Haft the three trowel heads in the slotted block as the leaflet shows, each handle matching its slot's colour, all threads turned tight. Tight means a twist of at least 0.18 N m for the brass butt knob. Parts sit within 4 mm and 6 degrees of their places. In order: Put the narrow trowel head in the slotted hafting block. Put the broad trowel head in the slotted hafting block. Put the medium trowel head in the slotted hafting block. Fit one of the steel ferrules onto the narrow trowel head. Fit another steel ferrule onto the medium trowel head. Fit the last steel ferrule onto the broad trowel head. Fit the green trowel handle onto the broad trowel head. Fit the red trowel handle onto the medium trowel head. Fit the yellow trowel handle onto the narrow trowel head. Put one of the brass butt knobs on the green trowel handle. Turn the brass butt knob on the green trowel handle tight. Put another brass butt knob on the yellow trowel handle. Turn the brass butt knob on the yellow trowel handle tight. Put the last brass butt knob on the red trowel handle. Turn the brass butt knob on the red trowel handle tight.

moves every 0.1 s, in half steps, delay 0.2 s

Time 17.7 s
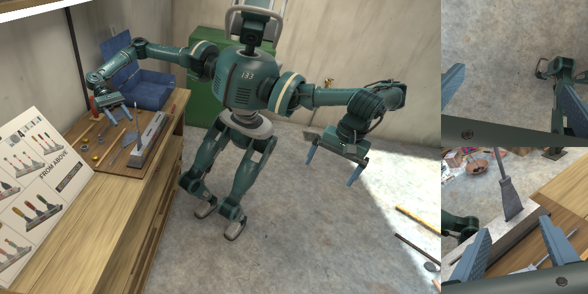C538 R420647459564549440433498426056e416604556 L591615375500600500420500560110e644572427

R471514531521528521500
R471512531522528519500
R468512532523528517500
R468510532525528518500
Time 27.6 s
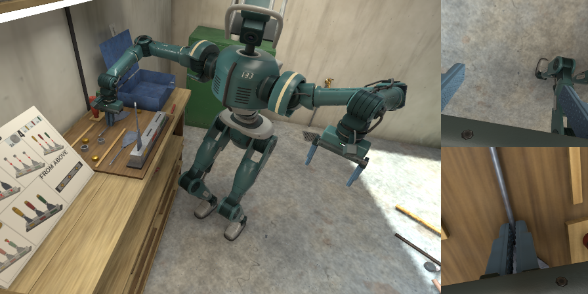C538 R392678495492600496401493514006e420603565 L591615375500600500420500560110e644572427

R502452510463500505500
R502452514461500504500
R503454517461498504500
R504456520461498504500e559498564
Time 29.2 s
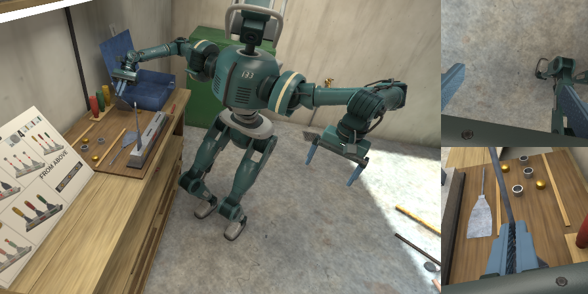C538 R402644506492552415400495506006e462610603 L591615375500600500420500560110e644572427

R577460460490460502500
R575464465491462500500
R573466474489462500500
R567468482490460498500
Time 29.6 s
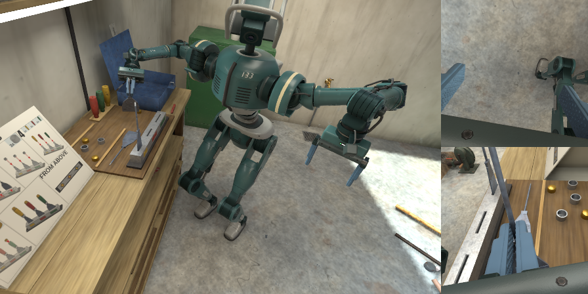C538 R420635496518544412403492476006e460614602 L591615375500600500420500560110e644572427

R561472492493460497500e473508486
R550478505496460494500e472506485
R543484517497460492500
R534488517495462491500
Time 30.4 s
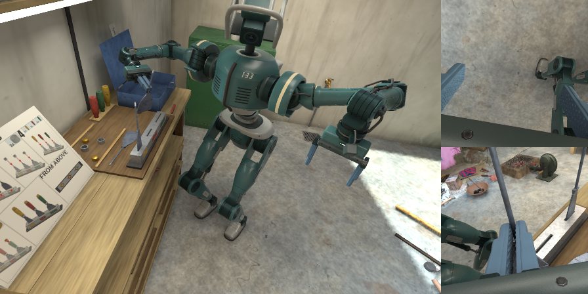C538 R439627497564533431428494431006e450614597 L591615375500600500420500560110e644572427

R517488512491464485500
R518488514492464483500
R518490514495464482500
R516492514496464480500
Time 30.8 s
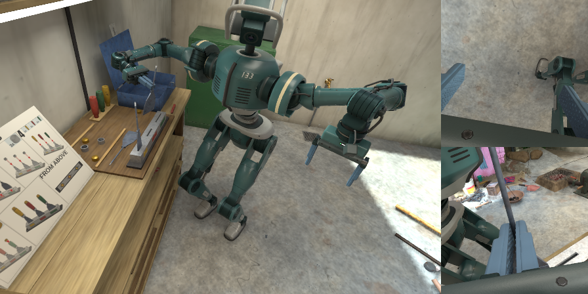C538 R443625500583521449448496415006e441611591 L591615375500600500420500560110e644572427

R514494513497466483500
R511500514498470484500
R510508511498474486500
R506514507498482490500
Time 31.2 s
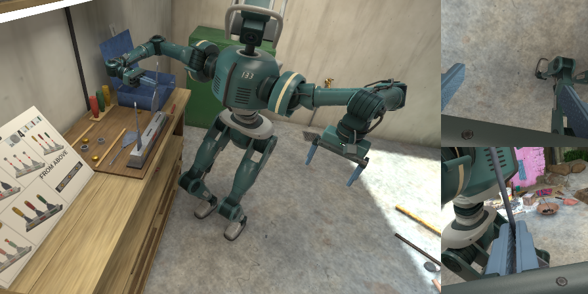C538 R446623503595508471471499404006e433606584 L591615375500600500420500560110e644572427

R505518504500490496500
R501512503501496498500
hold
R500500500
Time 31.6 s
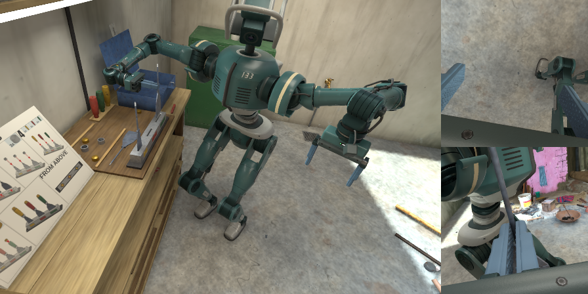C538 R447627504598502482482500402006e428603578 L591615375500600500420500560110e644572427

hold
R500500500
R498508499500502500500
R497516501500506500500
R497520501
R497520501
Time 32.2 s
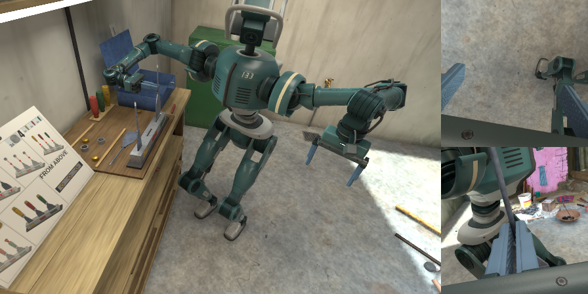C538 R447628504598503480480500402006e428603578 L591615375500600500420500560110e644572427

R500520500503500499500
R500522500
R500530500500500500500
R500540500
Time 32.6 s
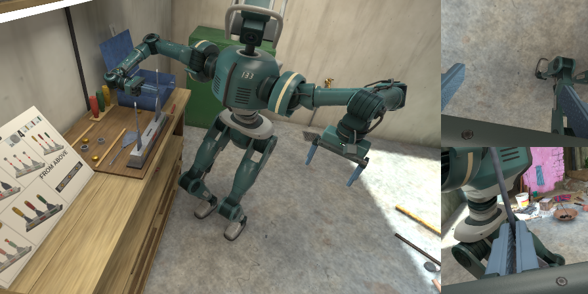C538 R447632504598502479479501402006e427603577 L591615375500600500420500560110e644572427

R500538500
R500528500
R500514500
hold
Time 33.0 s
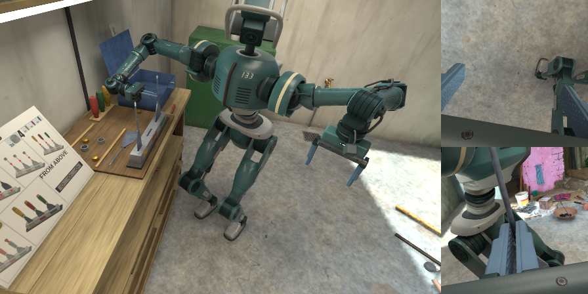C538 R446640504598503479479500402006e425602574 L591615375500600500420500560110e644572427

R500502500
hold
R500502500500500500514
hold
hold
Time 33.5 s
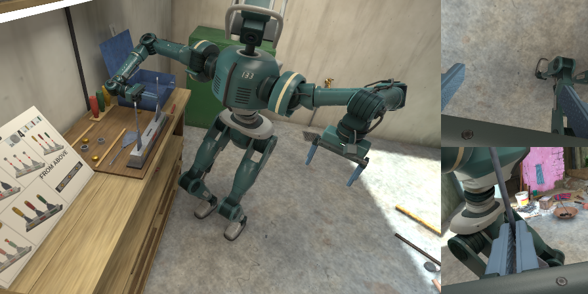C538 R447641504598503479479500402006e425602573 L591615375500600500420500560110e644572427

hold
R497500501
R488500503
R476500505
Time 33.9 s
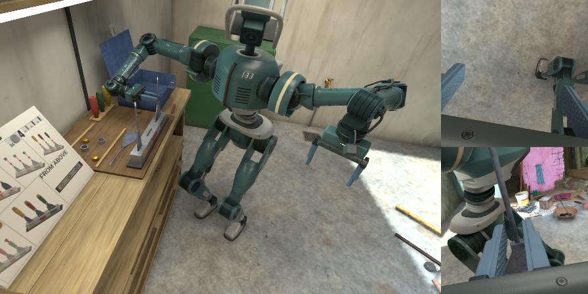C538 R446641504598503479479500402020e425602573 L591615375500600500420500560110e644572427

R474500504
R476500500501502503536
R482502492503508508500
R487506481505514513500
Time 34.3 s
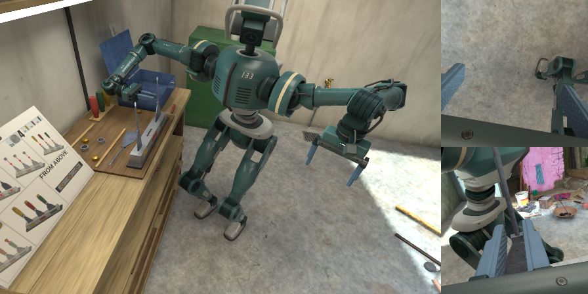C538 R441641505598503478478500402020e424602572 L591615375500600500420500560110e644572427

R487510470506520520500
R486512463508524526500
R485514460510528526500
R486514459513528525500
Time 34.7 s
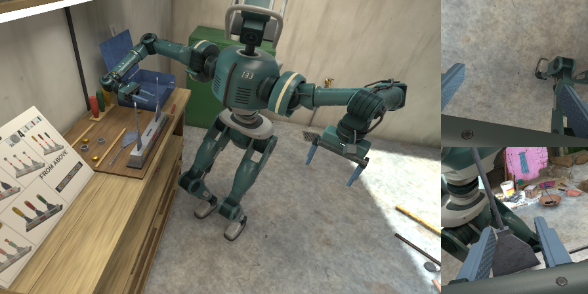C538 R438643500593517467466501406055e426603575 L591615375500600500420500560110e644572427

R484514458513528525500
R483514460515528526500
R482514461517528525500
R482514461518528523500
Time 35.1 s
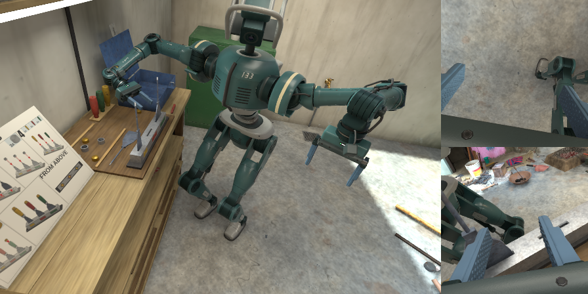C538 R435645492581535453450502413056e428603578 L591615375500600500420500560110e644572427

R482514461518528523500
R481514463519528522500
R481514463521530521500
R481514463522528519500
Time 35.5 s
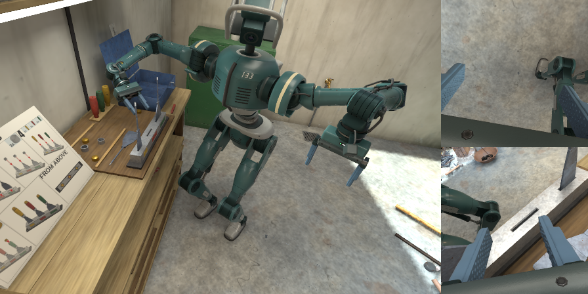C538 R431649483561556444431503427056e430603580 L591615375500600500420500560110e644572427

R481512463522528519500
R481512465523528517500
R482512468526528516500
R482512468526528516500
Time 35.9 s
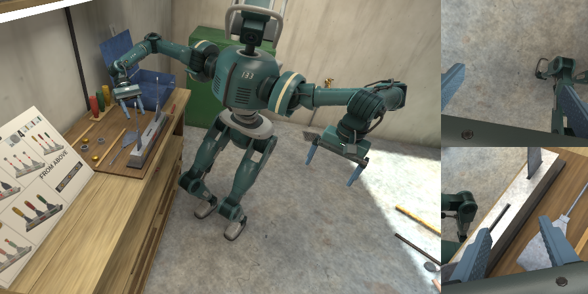C538 R428651476544570444419504441056e428602579 L591615375500600500420500560110e644572427

R481510465527528514500
R482510468527528512500
R482510468528528510500
R483510468526528510500
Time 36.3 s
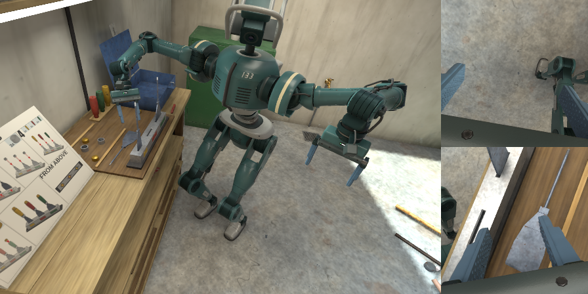C538 R424653469526584452409505459056e423600571 L591615375500600500420500560110e644572427

R485510469527528508500
R484510471528528506500
R484510471529528504500
R484510471530528502500
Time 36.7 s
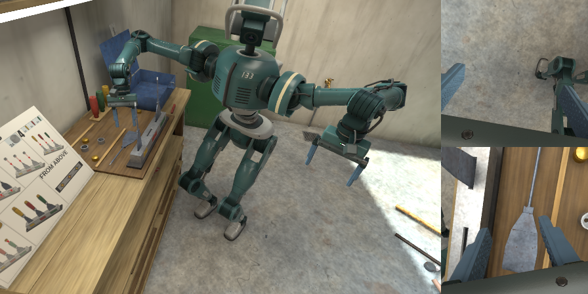C538 R421656463513593466403506478056e417596559 L591615375500600500420500560110e644572427

R487512470530528500500
R491516472530526500500
R492522474527524499500
R493528477522520499500
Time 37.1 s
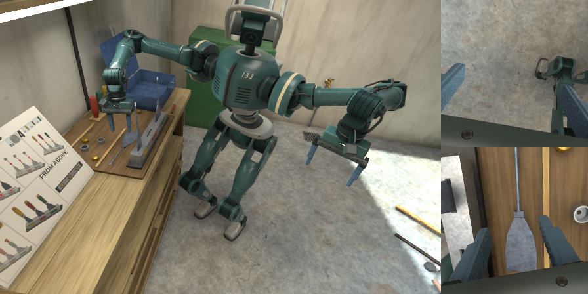C538 R418658457507599485400507500056e413592542 L591615375500600500420500560110e644572427

R496528485514514498500
R500526491507508499500
R499516497
R500506500502500501500
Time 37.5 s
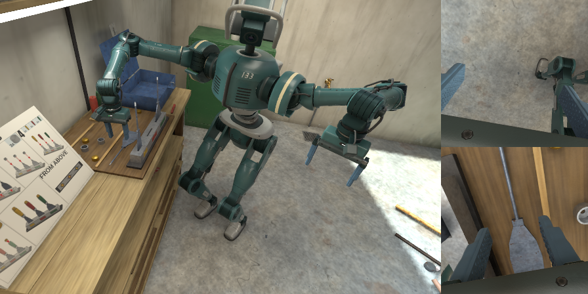C538 R417663453507600499401507513056e413592528 L591615375500600500420500560110e644572427

hold
hold
R502516501498500499464
R502534501
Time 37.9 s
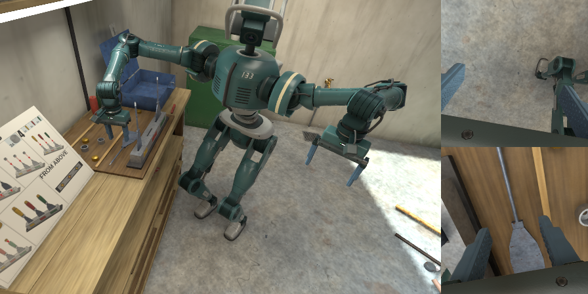C538 R417665452507600500401507514056e413592526 L591615375500600500420500560110e644572427

R504554502500500500500
R504562500e500516485
R504554500
R503536499
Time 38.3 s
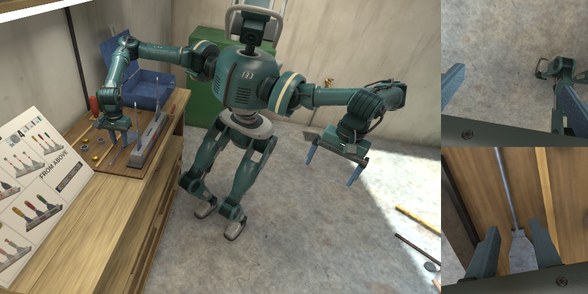C538 R417673453507600499401507514030e413595526 L591615375500600500420500560110e644572427

R502518501
hold
hold
R502508501501500498480
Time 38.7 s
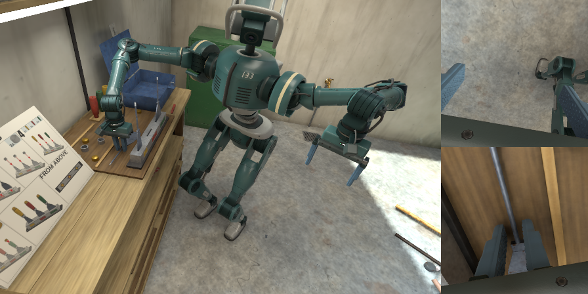C538 R418679453506600499401507514020e413597524 L591615375500600500420500560110e644572427

hold
hold
hold
hold
hold
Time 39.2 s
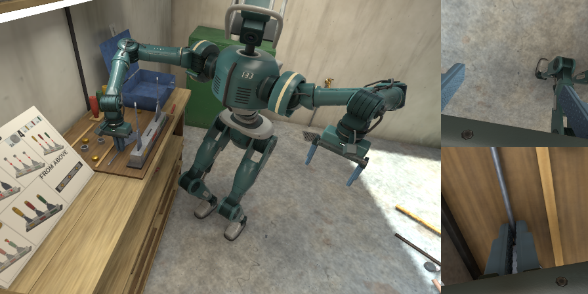C538 R417679453506600499401506515006e413597524 L591615375500600500420500560110e644572426

hold
hold
R504500502496500500500
R503490503491500500500
R501476503481500503500
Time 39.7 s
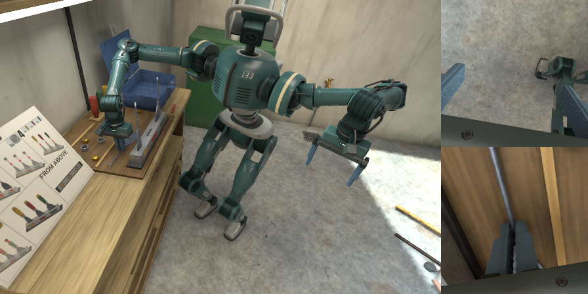C538 R417679452507600499401507514005e413597524 L591615375500600500420500560110e644572427

R499462502472500503500
R499454506467500505500
R500452509463500503500
R503452512461500504500
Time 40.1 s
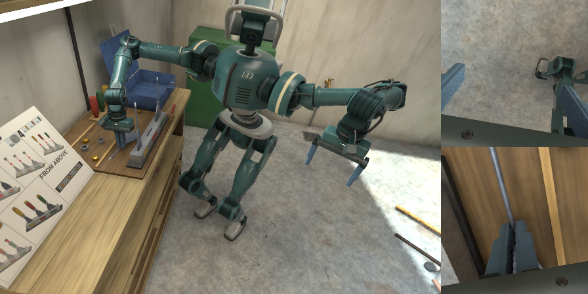C538 R418672453504598480401507513005e412596536 L591615375500600500420500560110e644572427

R502452516461500504500
R502454521463500505500
R503458523463500505500
R504458526463500505500
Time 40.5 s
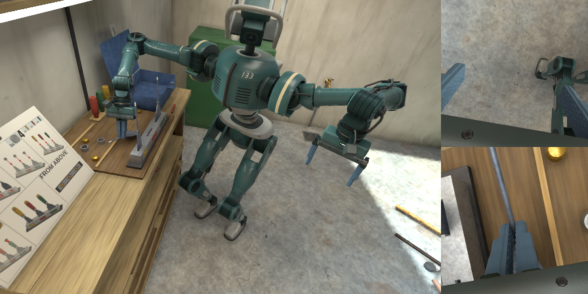C538 R418663457501589454401506511006e416598556 L591615375500600500420500560110e644572427

R505460528463498505500
R507456529461496504500
R512454527463492503500
R519452517471482502500
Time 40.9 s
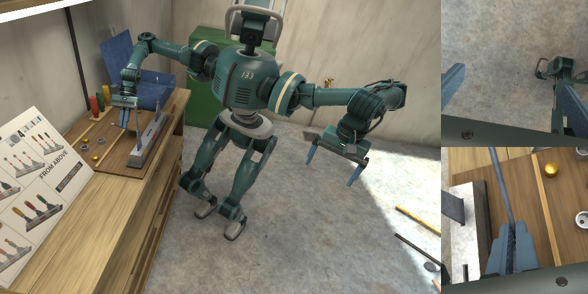C538 R419654462498572431400505508006e425601575 L591615375500600500420500560110e644572427

R525450507476472500500
R527454503481466498500
R528458502486464498500
R528464502487462499500
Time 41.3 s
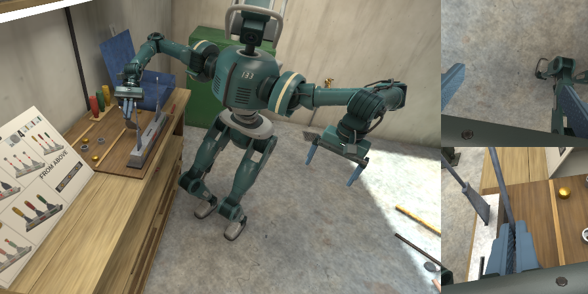C538 R423645465508559420400505494006e431603582 L591615375500600500420500560110e644572427

R527466503488460497500
R526470505489460495500
R525470507489460495500
R524472506489460495500
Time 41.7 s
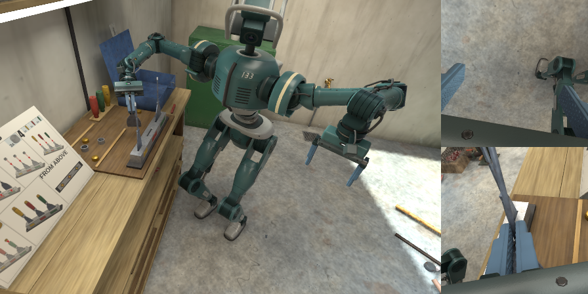C538 R429637465533550420407505464006e431603582 L591615375500600500420500560110e644572427

R523474508489462495500
R521478507490462493500
R518480508489462491500
R516482507489464491500
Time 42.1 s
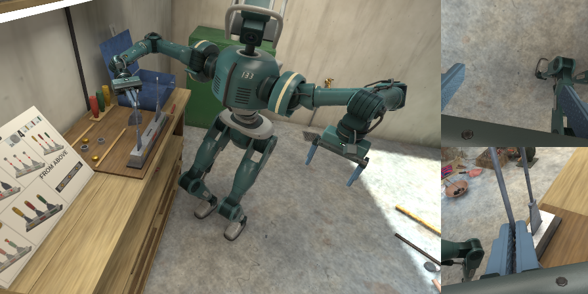C538 R433632467554544428419504442006e428602579 L591615375500600500420500560110e644572427

R516484507488464488500
R516486507488464488500
R516486509489464486500e478486455
R515486511489464486500e479484453
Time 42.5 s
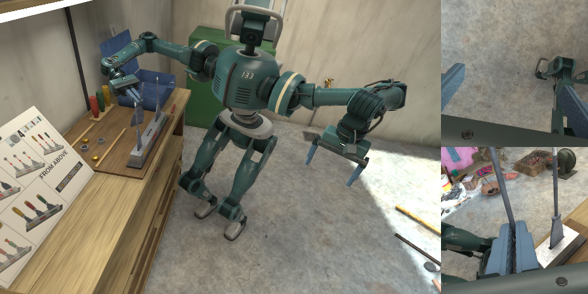C538 R436628468574533441437504423006e423600572 L591615375500600500420500560110e644572427

R513484510489466484500e480486452
R513488510491466485500
R513488510492464483500
R513490510492464483500
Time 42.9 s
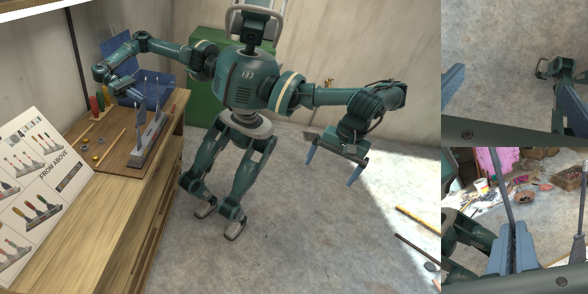C538 R439625470589521460458502409006e418597562 L591615375500600500420500560110e644572427

R513492510495466482500
R511498509496470485500
R508506510497472488500
R504512506498482490500
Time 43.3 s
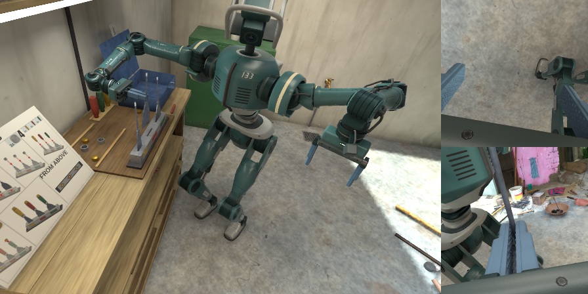C538 R442624473599507485485501401006e414597548 L591615375500600500420500560110e644572427

R503516503501490494500
R502512501
R502504501500498500500
hold
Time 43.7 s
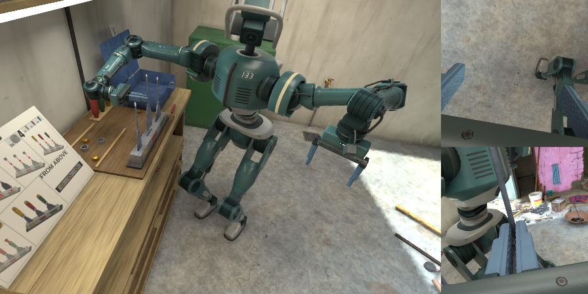C538 R443626473600502495495501400006e413599543 L591615375500600500420500560110e644572427

hold
R498510499498498499500
R498520499497496501500
R499524497500496500500
R501520498e499502488
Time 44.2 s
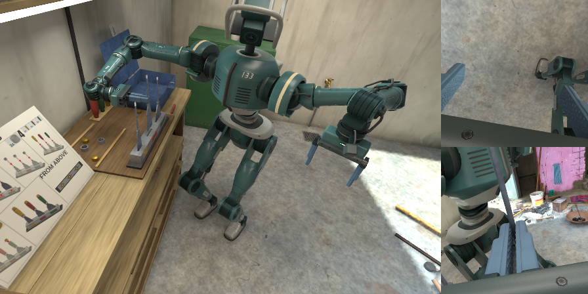C538 R443628473600502496496500400006e413600541 L591615375500600500420500560110e644572427

R500520500e499502493
R500520500e499502493
R500532500e499506488
R500540500e500512489
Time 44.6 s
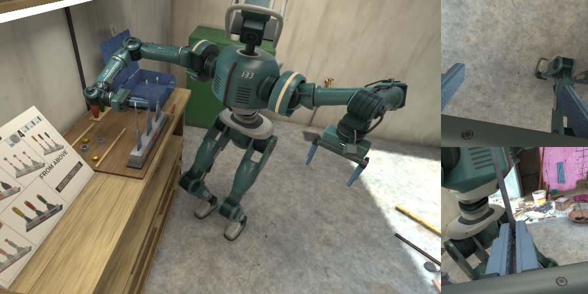C538 R443633473600503497497500400006e413600539 L591615375500600500420500560110e644572427

R500540500e499516487
R500528500
R500516500
hold
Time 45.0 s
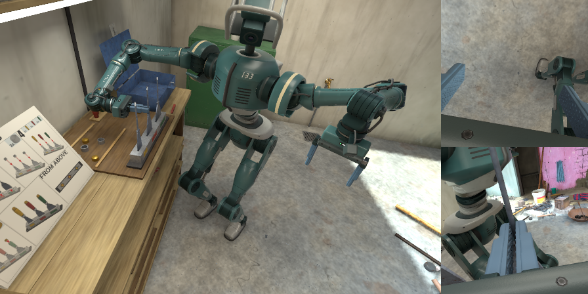C538 R443639473600502497497500400006e412603537 L591615375500600500420500560110e644572427

hold
hold
R500504500499500502515
hold
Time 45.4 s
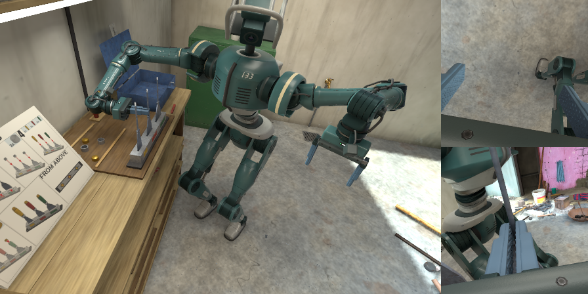C538 R443641473600502497497500400006e412603536 L591615375500600500420500560110e644572427

hold
hold
R493498501
R479498502
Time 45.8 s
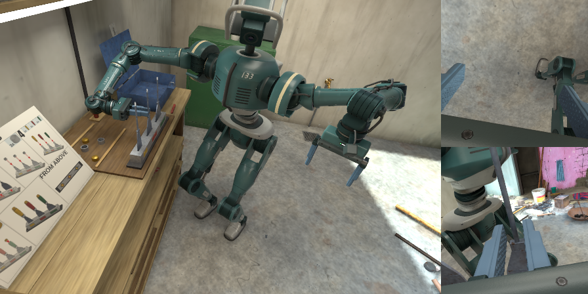C538 R443641473600503497497500400021e412603536 L591615375500600500420500560110e644572427

R471500500
R470502498502502501500
R471504491502508505523
R471508481501516512500
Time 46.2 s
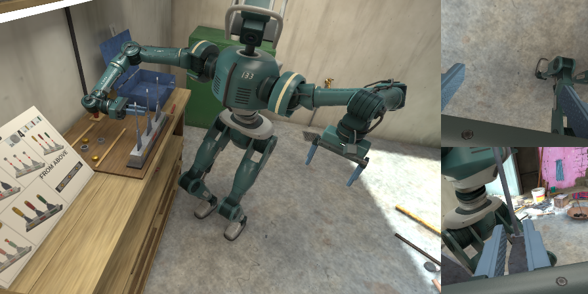C538 R439641473600503497497500400021e412604535 L591615375500600500420500560110e644572427

R468512473502522516500
R463514466502528521500
R461516460503532523500
R459518460505534524500e500484515
